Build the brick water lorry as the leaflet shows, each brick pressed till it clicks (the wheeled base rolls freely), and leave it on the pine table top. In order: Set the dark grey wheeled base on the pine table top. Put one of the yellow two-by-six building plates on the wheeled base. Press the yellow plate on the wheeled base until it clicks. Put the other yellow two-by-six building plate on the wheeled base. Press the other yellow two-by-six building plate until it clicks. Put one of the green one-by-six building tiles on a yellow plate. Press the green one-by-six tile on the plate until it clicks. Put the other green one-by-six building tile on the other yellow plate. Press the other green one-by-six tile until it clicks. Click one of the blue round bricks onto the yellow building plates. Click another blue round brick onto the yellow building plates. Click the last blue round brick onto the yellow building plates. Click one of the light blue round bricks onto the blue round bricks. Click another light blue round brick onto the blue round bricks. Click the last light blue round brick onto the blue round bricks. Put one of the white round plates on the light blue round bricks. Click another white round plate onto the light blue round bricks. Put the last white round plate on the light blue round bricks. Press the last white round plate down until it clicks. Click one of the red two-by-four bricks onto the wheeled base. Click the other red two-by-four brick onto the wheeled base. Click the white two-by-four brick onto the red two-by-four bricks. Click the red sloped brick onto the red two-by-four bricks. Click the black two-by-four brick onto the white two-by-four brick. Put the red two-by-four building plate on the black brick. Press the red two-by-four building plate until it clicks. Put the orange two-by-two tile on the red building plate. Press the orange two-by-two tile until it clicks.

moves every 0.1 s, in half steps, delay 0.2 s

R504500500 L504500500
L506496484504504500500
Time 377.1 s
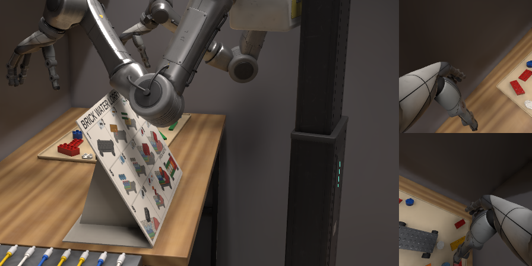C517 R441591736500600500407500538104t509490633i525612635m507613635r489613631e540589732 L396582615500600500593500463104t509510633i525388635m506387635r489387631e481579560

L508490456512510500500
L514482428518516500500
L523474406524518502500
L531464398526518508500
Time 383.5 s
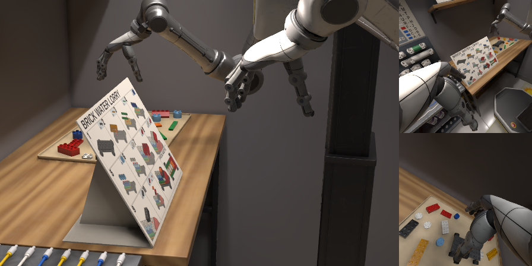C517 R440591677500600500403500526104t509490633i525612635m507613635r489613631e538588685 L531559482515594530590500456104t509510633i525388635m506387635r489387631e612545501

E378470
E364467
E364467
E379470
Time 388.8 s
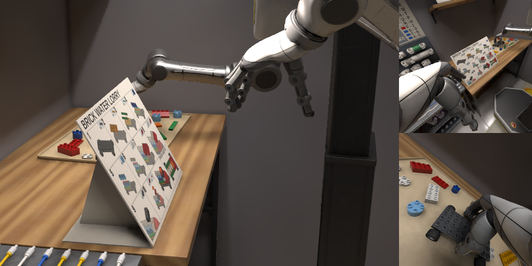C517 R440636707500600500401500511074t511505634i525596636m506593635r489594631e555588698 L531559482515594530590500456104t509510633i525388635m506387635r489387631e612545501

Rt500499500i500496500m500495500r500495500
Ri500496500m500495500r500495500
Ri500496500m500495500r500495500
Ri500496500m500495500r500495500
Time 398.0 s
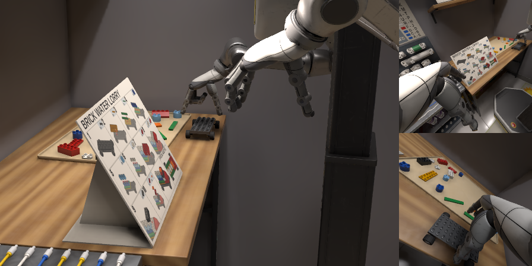C517 R502625711499600500401499513074t509489633i516612634m507547581r489543575e616577696 L531559482515594530590500456104t509510633i525388635m506387635r489387631e612545500

R451502449503452503500t502511500i500491500
R444502440503442503500t502510500i500490500
R439502436505438504500t502510496i500490498
R438504435503438505500t502510493i499490495e394496572
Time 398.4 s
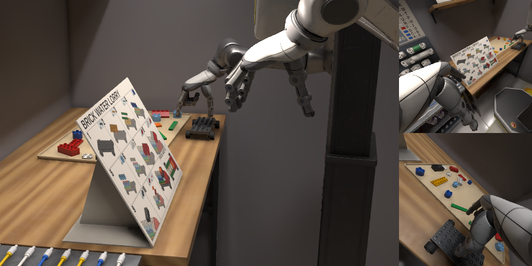C517 R495626704498600502400498491058t510501634i517603636m507547580r489543571e611576704 L531559482515594530590500456104t509510633i525388635m506387635r489387631e612545500

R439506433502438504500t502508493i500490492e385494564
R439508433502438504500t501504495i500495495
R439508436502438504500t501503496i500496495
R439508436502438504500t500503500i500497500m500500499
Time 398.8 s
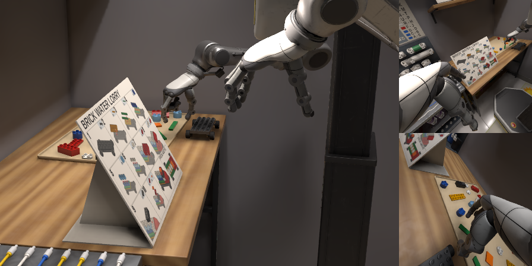C517 R481626689494600504415497447038t513514628i516589631m507547580r489543571e592574719 L531559482515594530590500456104t509510633i525388635m506387635r489387631e612545500

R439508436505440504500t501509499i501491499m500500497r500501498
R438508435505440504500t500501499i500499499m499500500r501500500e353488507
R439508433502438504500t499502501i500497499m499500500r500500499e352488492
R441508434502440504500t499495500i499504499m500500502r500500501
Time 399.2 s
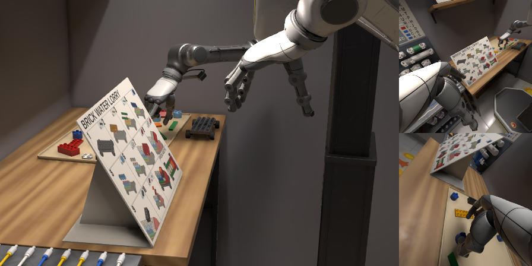C517 R468628675490599504447498415031t514518626i516584628m507547579r489543571e567571728 L531559482515594530590500456104t509510633i525388635m506387635r489387631e612545501

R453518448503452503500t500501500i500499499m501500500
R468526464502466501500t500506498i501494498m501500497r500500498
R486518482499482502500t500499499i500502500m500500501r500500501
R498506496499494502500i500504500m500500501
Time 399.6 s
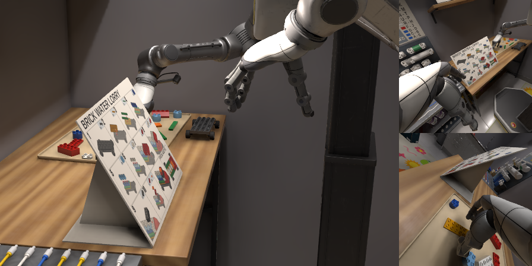C517 R455631662486599502485500401031t514517625i516583626m507547580r489544571e542569726 L531559482515594530590500456104t509510633i525388635m506387635r489387631e612545501

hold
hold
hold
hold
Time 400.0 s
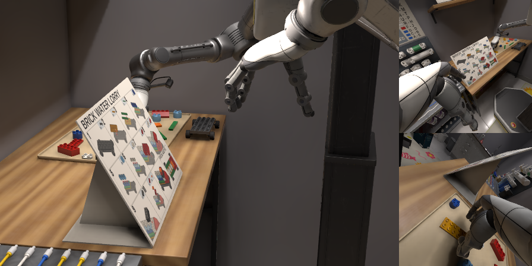C517 R453633659486599501494500400033t514517624i517584625m507547580r489544572e537568724 L531559482515594530590500456104t509510633i525388635m506387635r489387631e612545501

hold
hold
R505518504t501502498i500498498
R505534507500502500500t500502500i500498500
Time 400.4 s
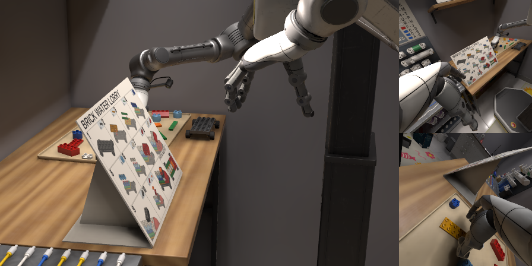C517 R453634659486599501494500400033t514517624i517585625m507547580r489544572e537569724 L531559482515594530590500456104t509510633i525388635m506387635r489387631e612545501

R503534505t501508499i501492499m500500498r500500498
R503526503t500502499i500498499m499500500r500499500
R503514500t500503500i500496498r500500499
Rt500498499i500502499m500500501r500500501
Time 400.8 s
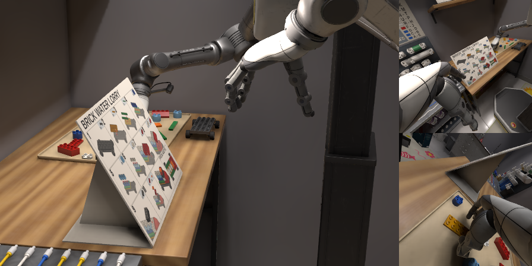C517 R453639660486599501493500400029t514519624i517582625m507547580r489544571e538570722 L531559482515594530590500456104t509510633i525388635m506387635r489387631e612545501

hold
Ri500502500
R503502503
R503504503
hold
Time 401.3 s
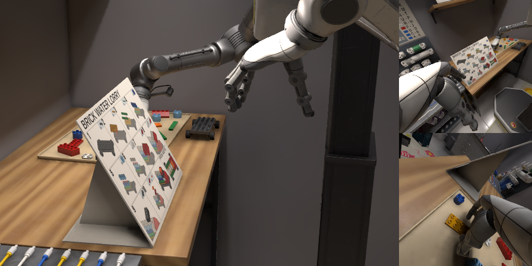C517 R453640660486599501493500400027t515520622i517581623m507547580r489544571e538570722 L531559482515594530590500456104t509510633i525388635m506387635r489387631e612545501

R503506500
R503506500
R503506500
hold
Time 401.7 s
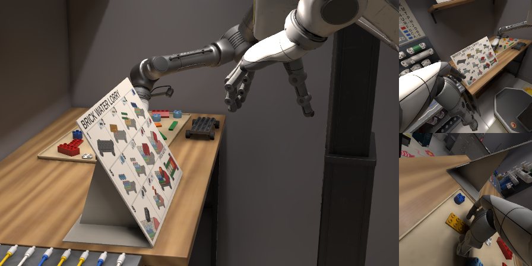C517 R453641660486599501493500400028t515520622i517581623m507547580r489544572e538571721 L531559482515594530590500456104t509510633i525388635m506387635r489387631e612545501

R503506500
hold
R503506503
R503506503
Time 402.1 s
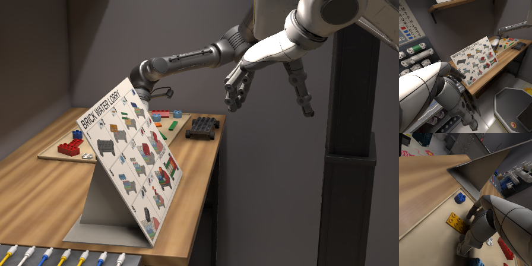C517 R453642660486599501493500400028t515520622i517581623m507547580r489544572e538571721 L531559482515594530590500456104t509510633i525388635m506387635r489387631e612545501

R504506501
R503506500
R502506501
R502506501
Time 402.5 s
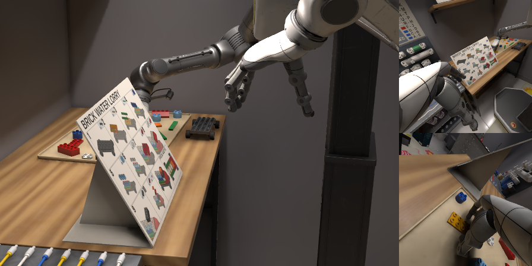C517 R453643660486599501493500400028t515520622i517581623m507547580r489544572e538571721 L531559482515594530590500456104t509510633i525388635m506387635r489387631e612545501

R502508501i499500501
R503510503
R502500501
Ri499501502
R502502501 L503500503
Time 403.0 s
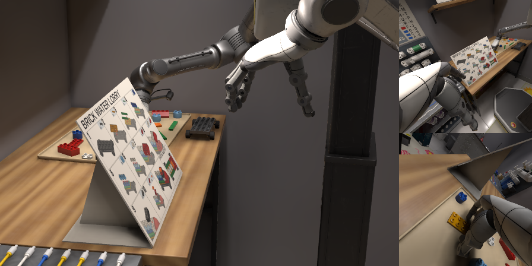C517 R453643660486599501493500400028t515520622i517580623m507547580r489544572e538571720 L531559482515594530590500456104t509510633i525388635m506387635r489387631e612545501

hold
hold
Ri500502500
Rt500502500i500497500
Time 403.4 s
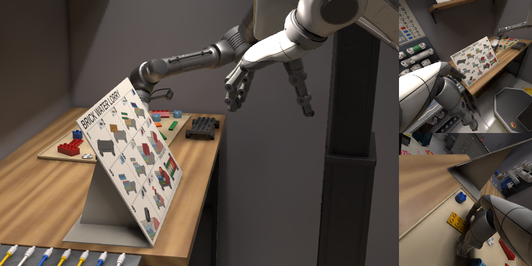C517 R453643660486599501493500400028t515520622i517580624m507547580r489544572e538571721 L531559482515594530590500456104t509510633i525388635m506387635r489387631e612545501

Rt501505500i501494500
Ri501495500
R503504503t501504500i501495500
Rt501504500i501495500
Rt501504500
